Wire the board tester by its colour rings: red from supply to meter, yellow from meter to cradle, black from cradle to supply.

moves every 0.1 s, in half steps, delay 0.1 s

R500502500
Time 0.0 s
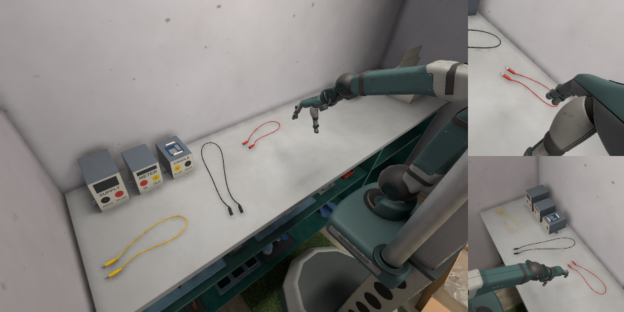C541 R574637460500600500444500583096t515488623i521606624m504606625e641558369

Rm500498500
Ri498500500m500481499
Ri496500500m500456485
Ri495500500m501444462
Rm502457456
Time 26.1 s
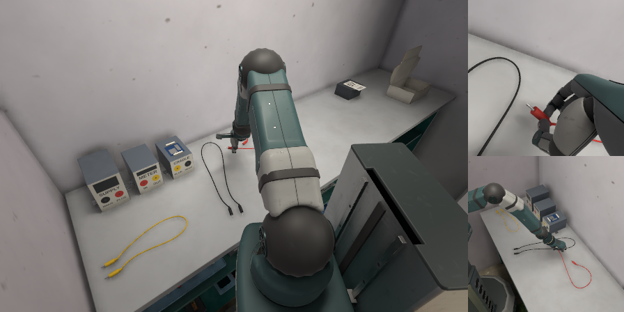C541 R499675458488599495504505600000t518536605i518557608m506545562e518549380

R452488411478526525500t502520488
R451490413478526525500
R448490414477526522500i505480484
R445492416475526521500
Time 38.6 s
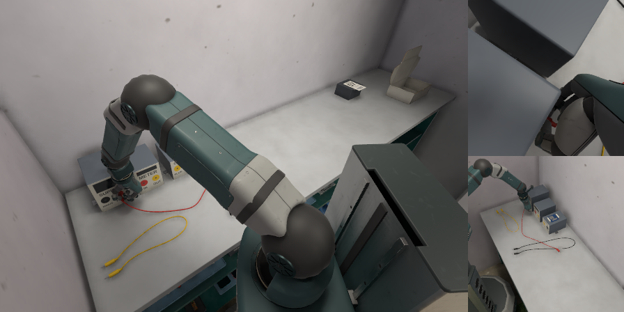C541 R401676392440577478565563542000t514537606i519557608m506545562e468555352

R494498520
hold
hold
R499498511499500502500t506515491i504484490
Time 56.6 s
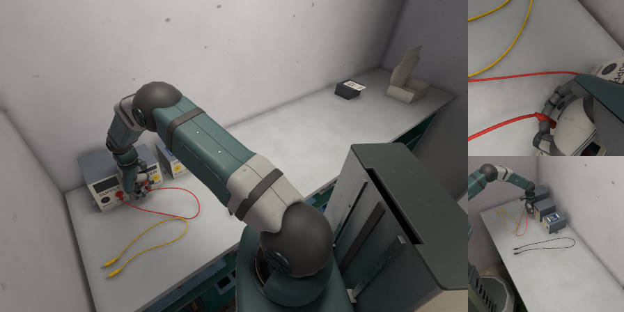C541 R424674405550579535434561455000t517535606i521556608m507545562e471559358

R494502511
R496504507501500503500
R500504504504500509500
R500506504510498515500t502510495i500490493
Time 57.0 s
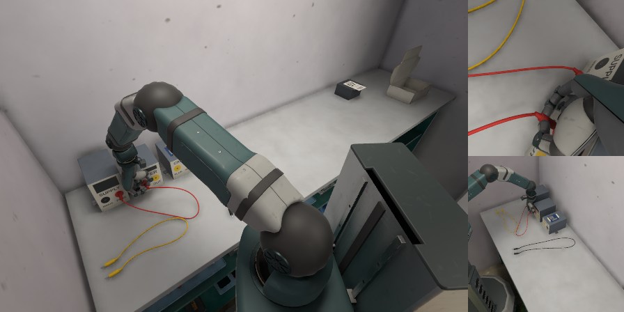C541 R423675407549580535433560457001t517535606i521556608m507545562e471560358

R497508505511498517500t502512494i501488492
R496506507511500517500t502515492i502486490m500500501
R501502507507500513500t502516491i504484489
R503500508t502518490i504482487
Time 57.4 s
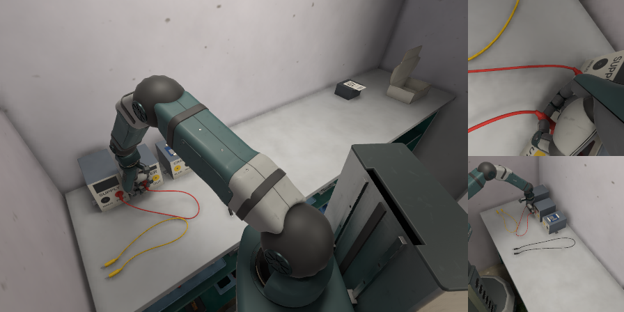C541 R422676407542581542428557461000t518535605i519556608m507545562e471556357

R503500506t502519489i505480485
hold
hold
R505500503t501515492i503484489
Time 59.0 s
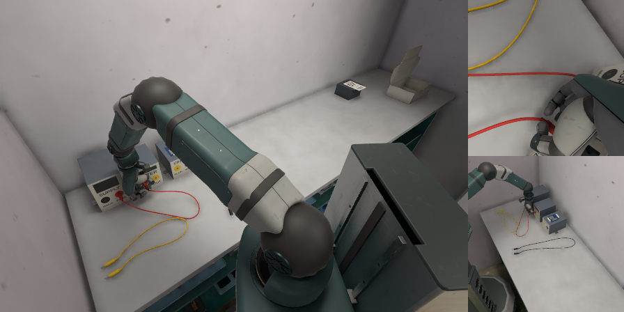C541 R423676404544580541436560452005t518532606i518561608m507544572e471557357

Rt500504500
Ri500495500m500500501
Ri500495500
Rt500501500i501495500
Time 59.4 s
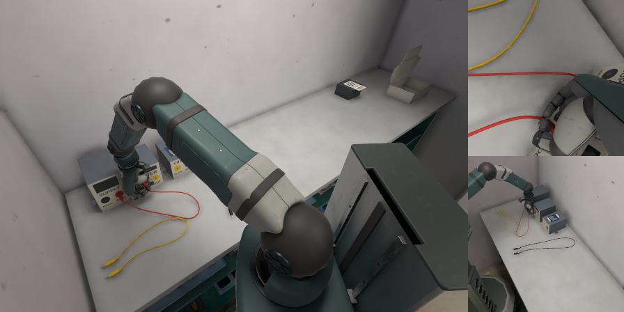C541 R423676404544580541436560452000t518537606i519555608m506543574e471557357

Rt500501498i501497497
Rt501511493i502490492m500500498
Rt503518488i504484487m500500497
Rt503520486i503482486
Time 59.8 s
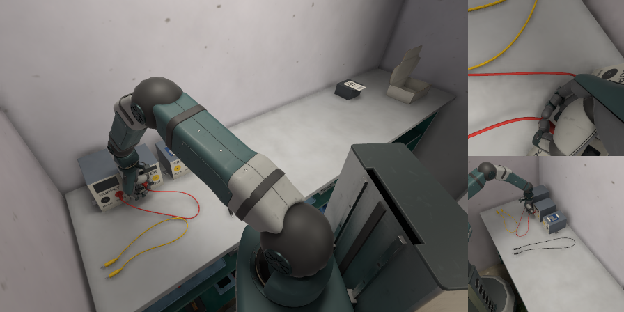C541 R423676404544580541436560452000t518537606i522553606m506543573e471557357

Rt503521486i502482487m500500497
R499498506m500500497
R496498512t503520488m500500497
R493498514t503520487i504481486m500500497
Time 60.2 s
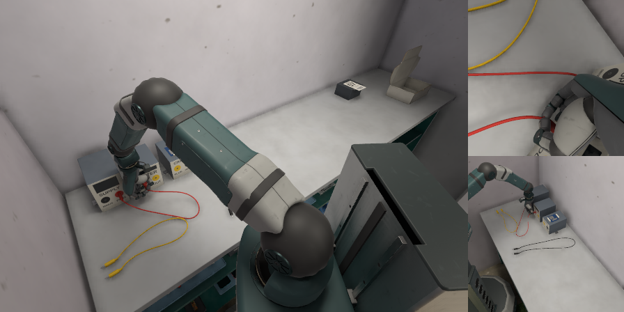C541 R424676405545580540436560452000t518538605i519553607m506543569e470558357

R490498515
R488498519m500500497
R487498520
R487498520t502521487i504480485m500500497
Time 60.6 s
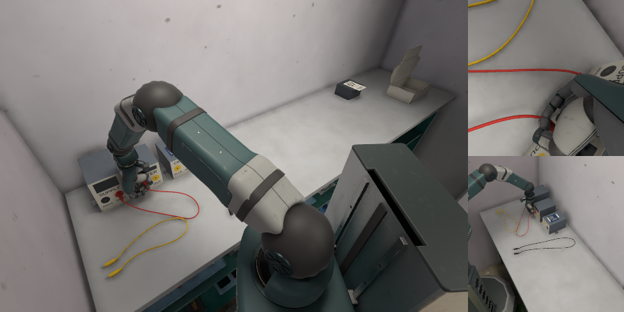C541 R422676406545580540436560452000t519538605i519552608m506543566e470560357

R486498522
hold
R488500523m500501499
hold
hold
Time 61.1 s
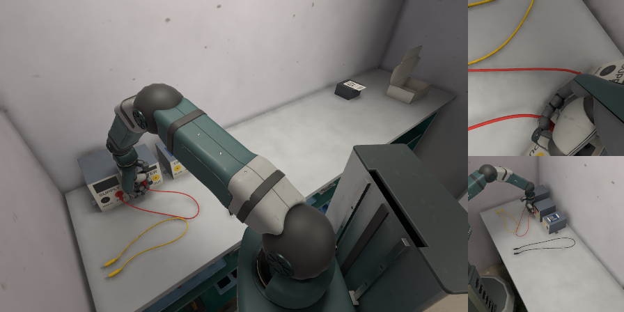C541 R422676406545580541437560452000t520538605i520552608m506544563e470561358

R493498517499500502500
R497498510m500501500
R502500505t500514492i503487490m500500502
R504500502t498502498i500501497m500500506
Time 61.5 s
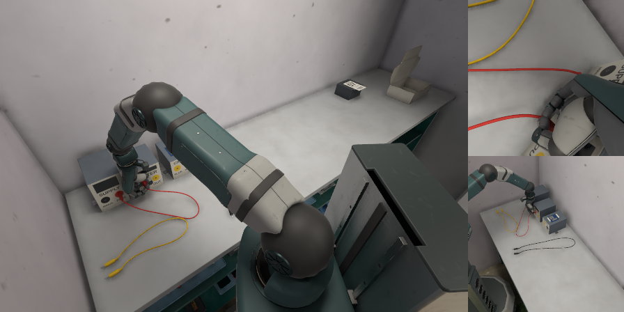C541 R422676406545580541437560451000t520539605i519553608m506545563e470560357

R503500499t498492501i499511500m500499510
Rt498489502i498512500
Rt498489502i498512500
Rt499494501i499505500m500500502
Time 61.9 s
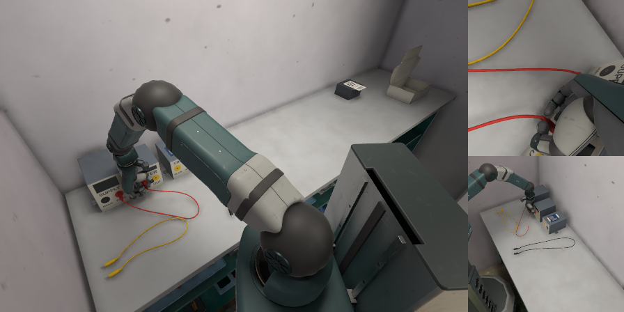C541 R422676406545580541436560452008t518531606i518563608m506544573e470559357

Rt500499500i500501500
R504500500497500501500
R506490494i500499500
R505472482499498502500i500499500
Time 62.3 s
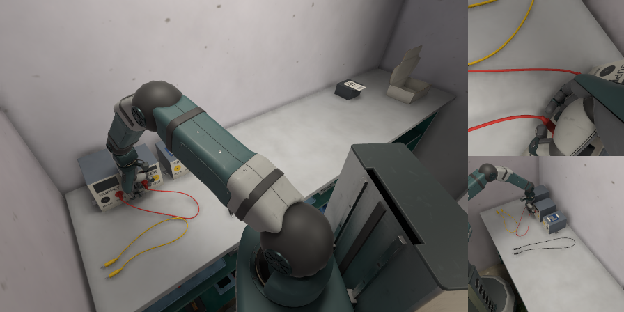C541 R422675406545580540437560451012t517528607i517566608m506544574e470559357

R511456467t500499499i500501500
R519452456500500504500
R516464443505514512500t500499500
R503486429509536525500
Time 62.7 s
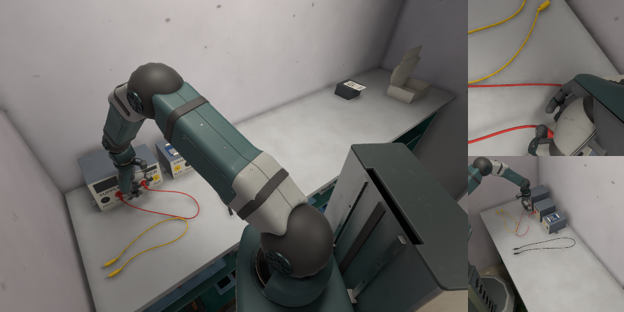C541 R424666396543580541433559455013t518527606i517567608m506544574e473546351

R493502419511550535500
R493508419509554543500
R495510423503552545500
R495512423499552549500
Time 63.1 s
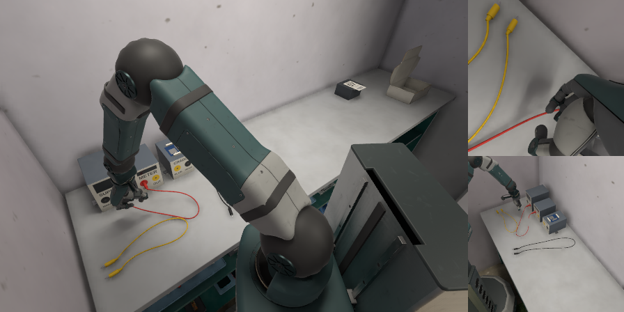C541 R422667380535587534410541486013t518527606i517567608m506544574e475537343

R495514423493550551500
R497518424488546553500
R496522426483542554500
R498526427480538555500
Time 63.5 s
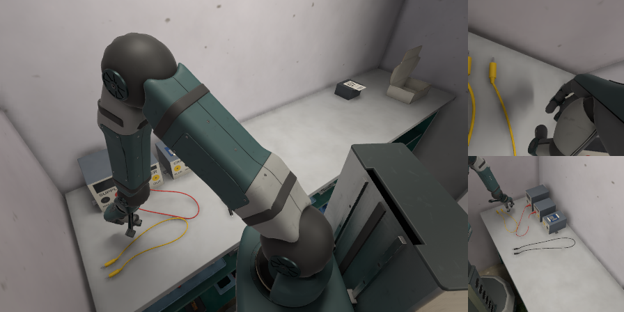C541 R419671359506598518403502523013t518527606i517567608m506544574e472534335

R500528428475536557500
R500528428470532557500
R502526436469524549500
R506524451475516539500
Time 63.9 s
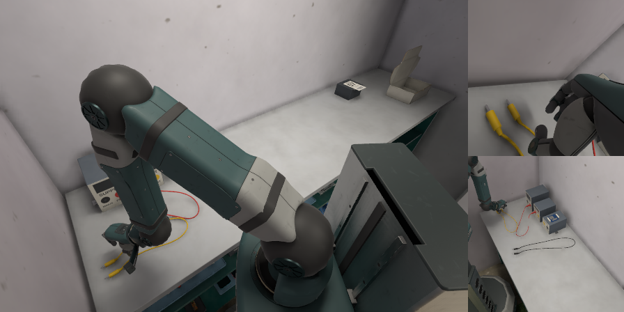C541 R417676344474596503414475545013t518527606i517567608m506544574e465542332

R506518472482510526500
R505508491491504513500
hold
hold
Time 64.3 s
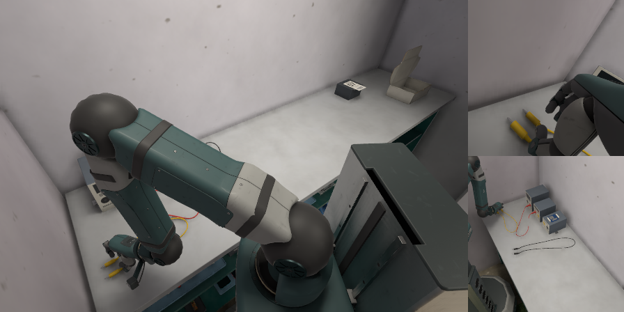C541 R417678337459591495422468554013t518527606i517567608m506544574e458552331

hold
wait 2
R505502512500500500500
R504502514
R504502514
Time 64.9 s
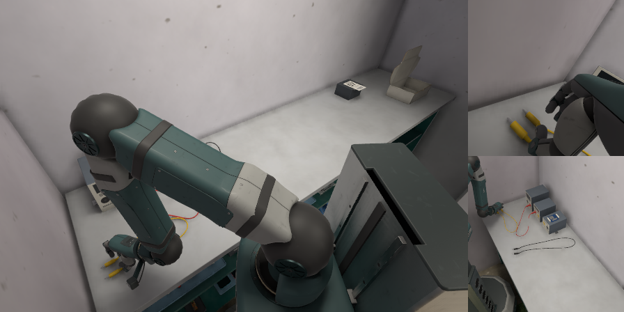C541 R416679338459591495422468554013t518527606i517567608m506544574e458552331

R506500510500500500500
hold
hold
R505504507498500499500t500501500i500499500
R500510500491502495500t500505500i500495500
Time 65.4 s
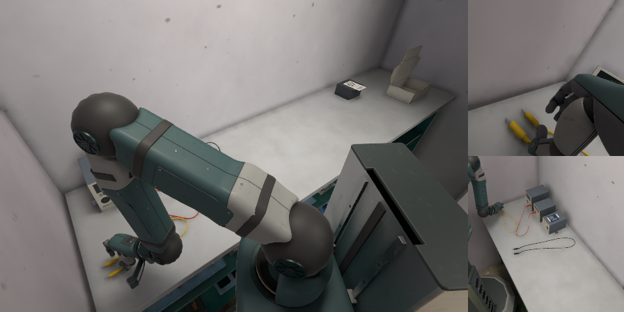C541 R416678338459591495422468554013t518527606i517567608m506544574e458552331

R496516491483504489500
R496520486481504485500i500495500
R496522486482504486500t500502500i501495500
R498524495487504491500i501495500
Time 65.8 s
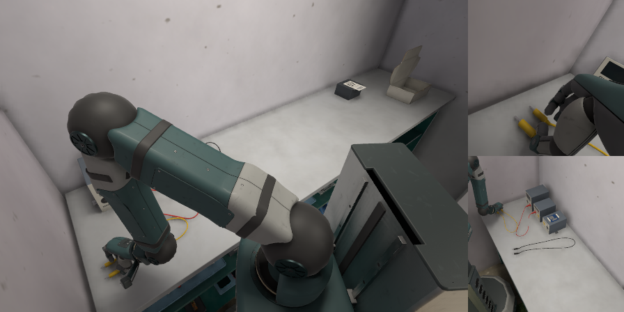C541 R415682335465593487422479558006t518532607i518562608m506544574e458551329

R502524501494502494500t499495500i499506500
R504518505t500494500
hold
R505504507
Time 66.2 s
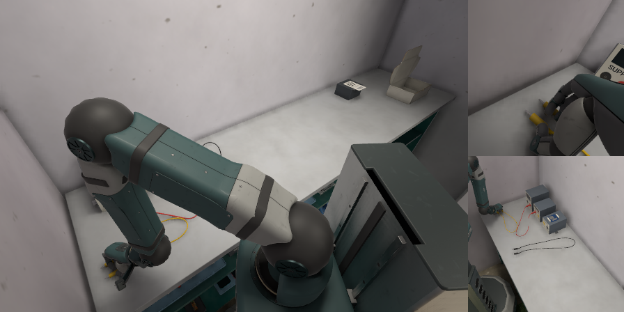C541 R415686333470594482422486561012t517528606i517566608m506544574e457553328

R505506507
R505508507
R503508508t500505500i501495500
R503510508
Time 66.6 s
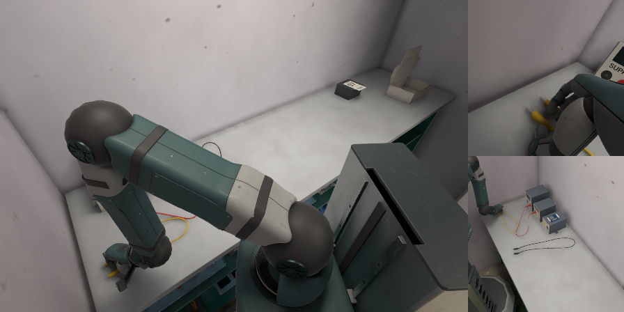C541 R415687333470594483422486561013t518527607i517567608m506544574e456555328

R505512507i501495500
Ri500495500
R505508507i500495500
Rt499501500
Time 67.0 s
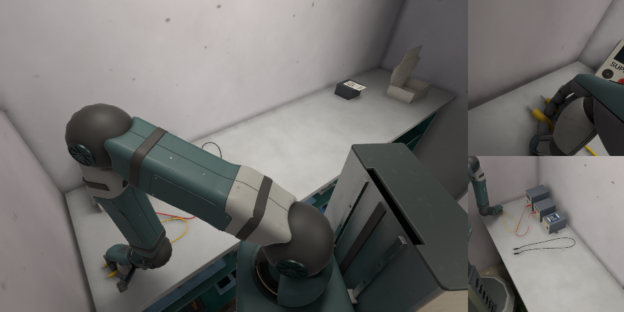C541 R415688333470594483422486561006t518532606i518561608m506544574e456556329

R503508506t499502501i500495500
Rt499503501i501495500
Rt499499501i500499499
Rt500504498i501495496m500500499
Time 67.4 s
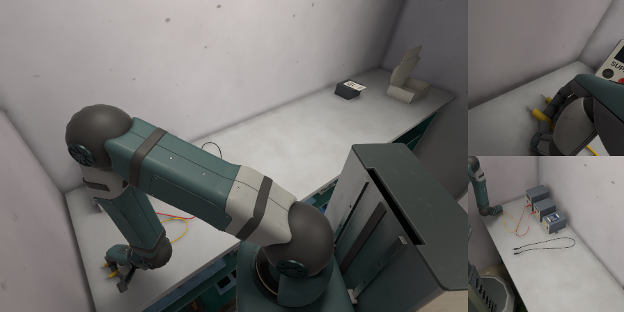C541 R415688333470594482422486561002t518534606i518557609m506544574e456556329

Rt501509496i502491494m500500497
Rt501513494i503488492
Rm500500497
Rt501513495i503487493m500500497
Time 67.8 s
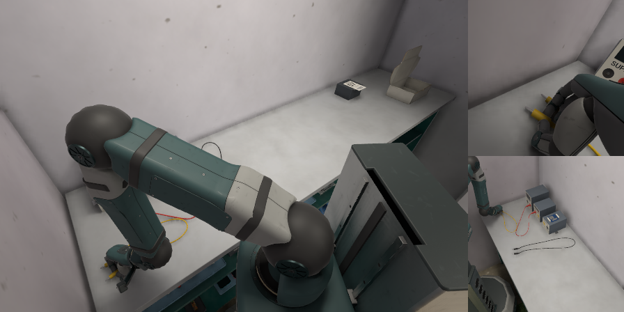C541 R415689333470594482422486561000t518535605i519556607m506544571e456556329

Rm500500497
Rm500500497
Rt501513494m500500497
hold
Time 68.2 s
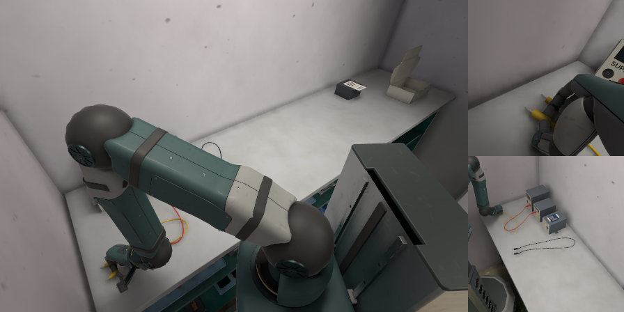C541 R415689333470594483422486561000t518535605i519556608m506544568e456556329

Rm500500497
hold
R505502507t501515492i503485491m500501497
R504480509t502519488i504481487
R506456514498502499500t503520487i505481486
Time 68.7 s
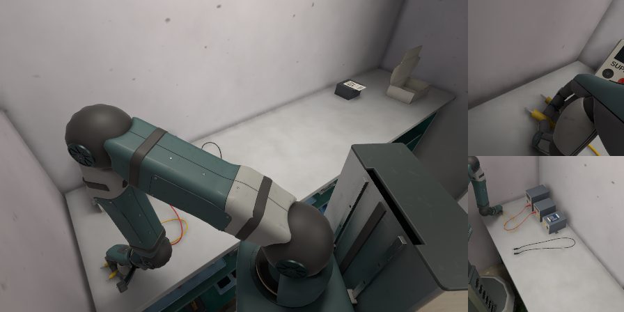C541 R415688333470594483422486561000t518535606i519555608m507544564e456556329

R510440532490512497500t503518490i504483489m500501499
R517438554482524495500t502514493i503486492m500501498
R523444580473540490500t501510495i502490494
R531452600465552488500
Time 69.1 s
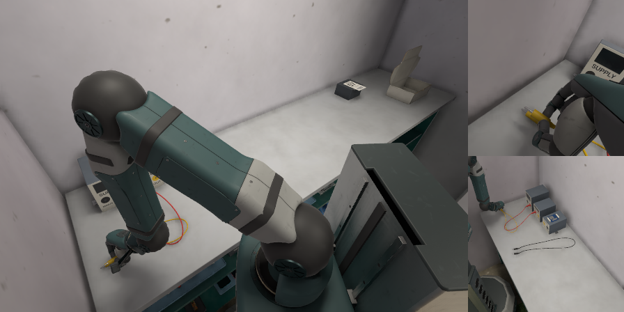C541 R417674342470593477434497575000t518535606i519555608m507546561e466540331

R533464605464556488500t502512494i503489493m500500501
R532478603463558489500t502514492i503487491
R532492598463558489500t502516491i503485490
R533498596464558488500t503518489i504483488
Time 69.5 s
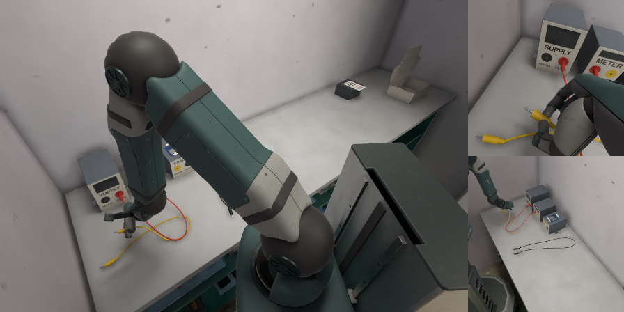C541 R420669358466588467466522592000t518535606i519555608m507546562e475533337

R536502594464560488500t503520488i504482487
R539502593465560488500t503522486i504480485
R541504589467560489500
R543504590468562488500
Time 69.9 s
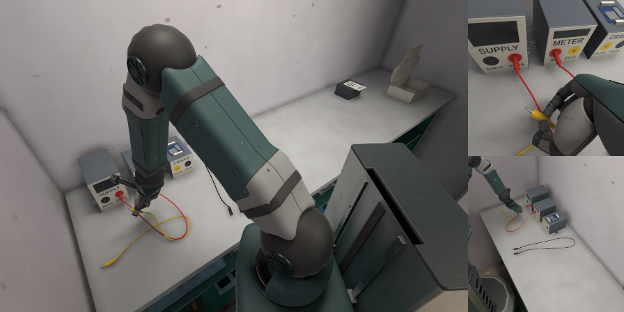C541 R425669375458582462511546588000t518536606i519555608m507546562e480533344

R544506593470562489500
R543508595473562488500
R542514597474560489500
R536520594479554489500
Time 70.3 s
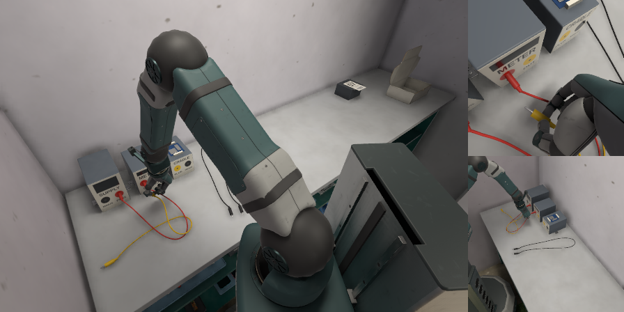C541 R432670394449580468553559561000t518536606i519555608m507546562e483537353

R522530570486536493500
R507538542492518498500
R501526519
R502510505
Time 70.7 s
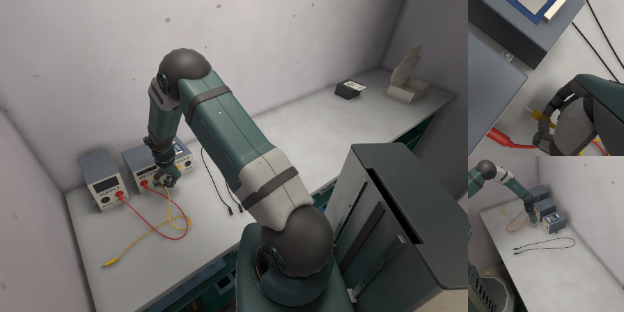C541 R434676407446580473568560542000t518536606i519555608m507546562e484547362

R504502502499500502500t504520486i504481486
Rt503517490i503484490m500500499
Rt502513493i502488493
Rt502510494i502490494
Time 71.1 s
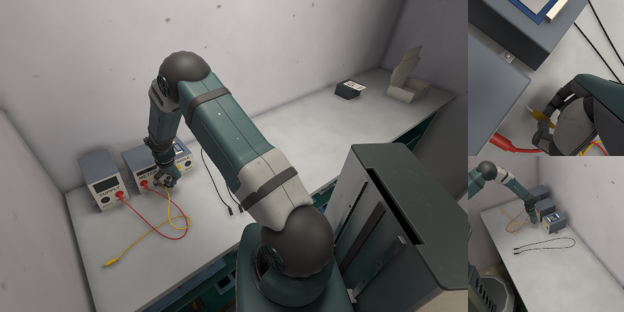C541 R434676407446580473568560542000t518536606i519555609m507546562e483548363

hold
R504500497m500500501
R503500495
R503500495
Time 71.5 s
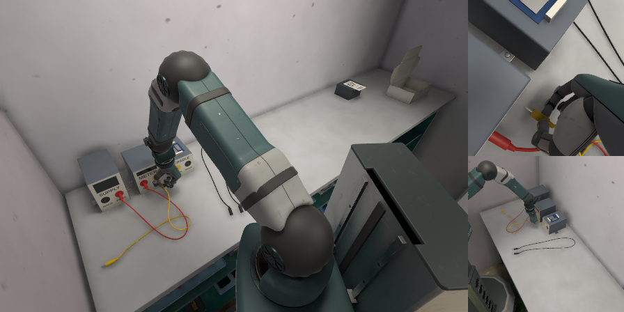C541 R434676407446580473568560542000t518535606i520555609m507546562e483548363

R504500497
hold
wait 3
R497498510
R492494519
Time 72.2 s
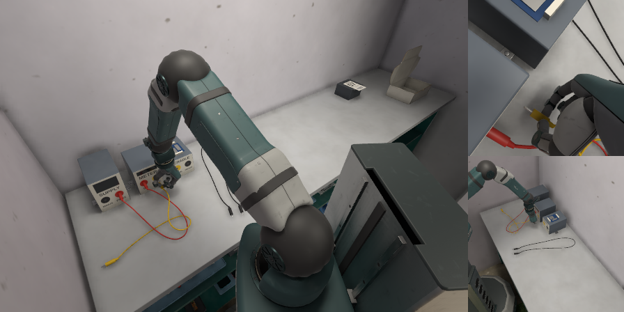C541 R434676406446580473568560542000t518535606i521555609m507546562e483548363

R492496519
R494500515499502502500
R496502512
R496502512
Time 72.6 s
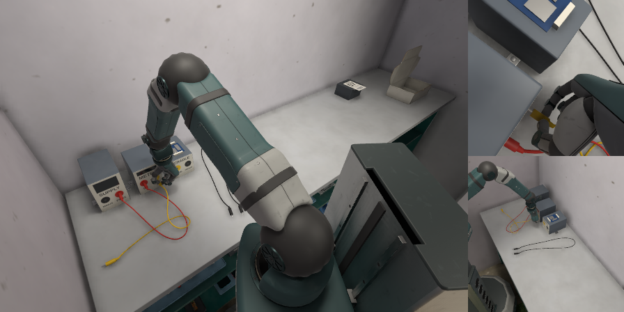C541 R432675410446580474568560542000t518535606i521555609m507546562e483550364

R500502509503502506500
R501504507508506511500
R501504507510508512500t503513493i500488493m500499500
R502504510510506512500t504516491i501486491
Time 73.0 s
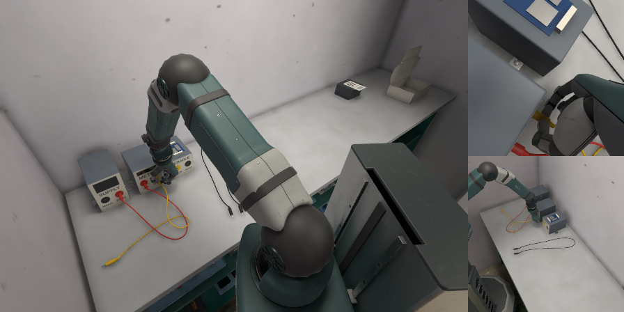C541 R431676411442579478567561542000t518535606i521555609m507546562e483549363

R502502510506504510500t504518490i501484489
Rt504520488i501481486
Rt505522486i503481486
Rt505523485i504480485
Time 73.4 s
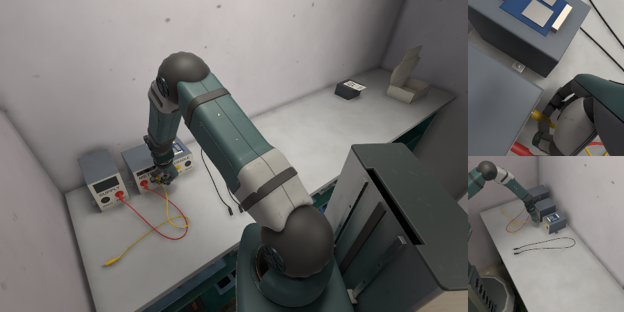C541 R430676412439577483566562543000t518535606i519555609m507545562e483548363

Rt504518490i503485490
Rt502506497i501494497
R507502504t500499500i500501500
Rt500496501i500503500
Rt500495501i500505500
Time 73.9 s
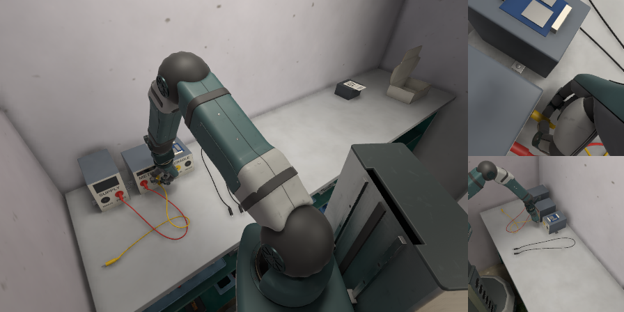C541 R430676412439577484566562543001t518534606i519556609m507545562e483548363

R510500498495494497500
R513500493489488492500t500499499i499505499m500500502
R514502491487484491500t500502499i499503499m500499506
R512502490489486492500m500499508
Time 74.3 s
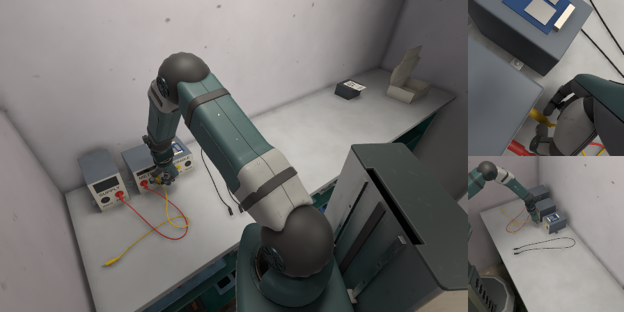C541 R432676410445579475566560544008t517531606i518562608m507544565e483549363

R508502493491492495500m500499507
Rm500500506
Ri500499500
Rt500504500i500495500m500500503
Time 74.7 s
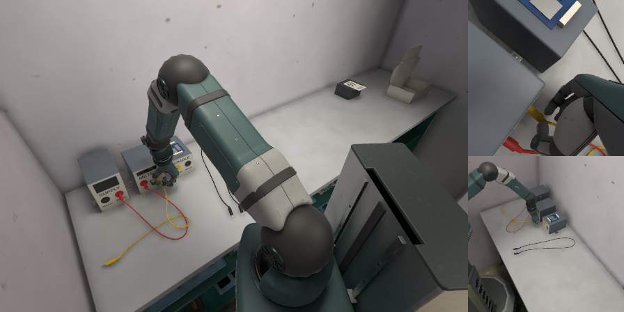C541 R432676409448580471567560545006t518532606i518563608m507543573e483550364

hold
Rt500504500i501495500
R504500502i501495500
Ri501495500
